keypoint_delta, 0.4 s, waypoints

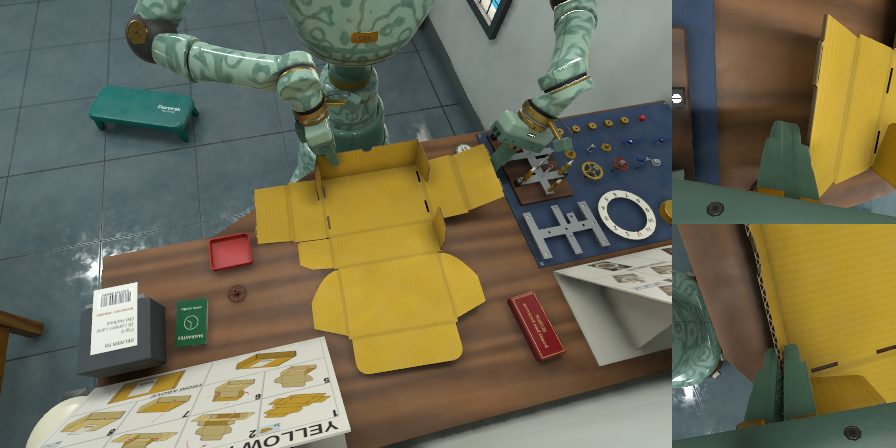R 11 694 499, 34 92 -18, 12 -23 -97, 3. L 360 691 479, -35 90 -28, -93 -36 -2, 0. Base. Camera 757, 2 90 44, 100 -2 0

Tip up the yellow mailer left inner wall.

R530500504464508490464510499 L435469491490497501498501501 B500500500
